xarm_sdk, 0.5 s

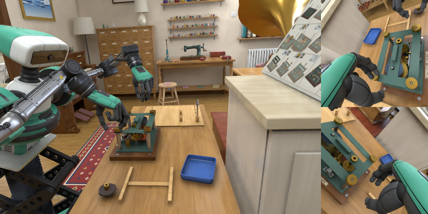R 469 -142 146, 0 0 -100, 97 24 0, 34, tips 14 23 125, 24 71 125, 6 72 125, -10 40 66, -22 39 59. L 532 100 170, -1 0 -100, -62 78 1, 33, tips 15 -22 124, 24 -70 125, 6 -71 125, -10 -40 66, -21 -39 59. Base. Camera 690 -790 435, -8 94 -33, 100 7 -6
right.set_servo_cartesian([469.1, -142.2, 146.4, 179.7, 0.1, 103.6])
right.set_gripper_position(298)
right.move_thumb(14.4, 22.7, 124.6)
right.move_index(23.7, 71.2, 125.2)
right.move_middle(5.8, 71.5, 125.0)
right.move_ring(-9.7, 40.3, 65.6)
right.move_little(-21.5, 38.7, 59.4)
left.set_servo_cartesian([531.6, 99.8, 169.5, 179.5, -0.7, -141.7])
left.set_gripper_position(294)
left.move_thumb(15.4, -22.3, 124.5)
left.move_index(24.1, -70.5, 124.9)
left.move_middle(5.8, -70.6, 124.8)
left.move_ring(-9.8, -40.5, 65.5)
left.move_little(-21.2, -39.1, 59.4)
base.move(0.0, 0.0, 0.0)

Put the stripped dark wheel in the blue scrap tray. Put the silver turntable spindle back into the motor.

right.set_servo_cartesian([475.6, -249.3, 106.4, 179.8, 0.0, 107.0])
right.set_gripper_position(300)
right.move_thumb(13.7, 22.1, 124.7)
right.move_index(23.6, 71.1, 125.2)
right.move_middle(5.8, 71.6, 124.9)
right.move_ring(-9.8, 40.3, 65.5)
right.move_little(-21.3, 38.7, 59.4)
left.set_servo_cartesian([645.1, 139.2, 171.5, 179.9, -0.5, -124.1])
left.set_gripper_position(293)
left.move_thumb(15.3, -22.4, 124.5)
left.move_index(24.1, -70.5, 124.8)
left.move_middle(5.9, -70.0, 124.8)
left.move_ring(-9.8, -40.5, 65.7)
left.move_little(-20.9, -39.1, 59.4)
base.move(-0.1, 0.2, 0.0)
